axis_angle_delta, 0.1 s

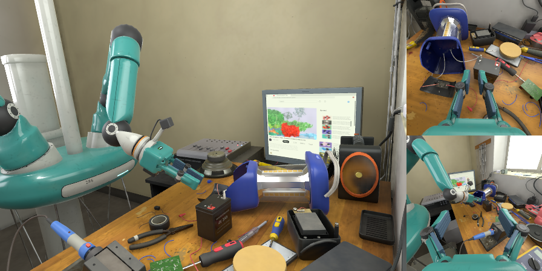R 419 -331 1024, 42 90 -7, 90 -43 -6, 96. L 590 -9 859, 83 23 -51, 25 -97 -3, 17. Camera 954 -471 1101, -56 80 -23, 83 56 -9

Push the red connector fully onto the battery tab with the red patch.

right position: 0.0 0.0 0.0
left position: -0.5 0.0 -0.3; rotation: -0.25 0.87 0.42 9.0
